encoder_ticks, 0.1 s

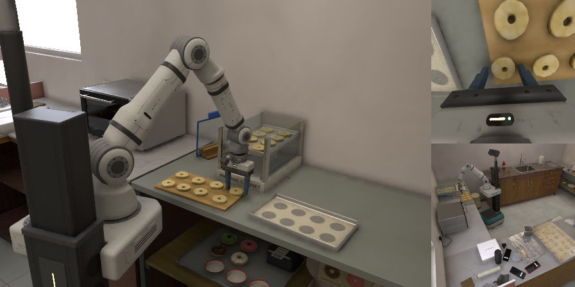R joints 33 39 112 0 30 -20, 474 -266 29, -1 1 -100, 23 97 1, 67. Torso joints 509. Base. Camera -822 -640 719, 88 31 -35, 34 -94 2
2421,2489,3322,2051,2387,1823,67,509,0,0,2048

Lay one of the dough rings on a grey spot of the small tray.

2421,2504,3318,2051,2376,1822,67,509,0,0,2048
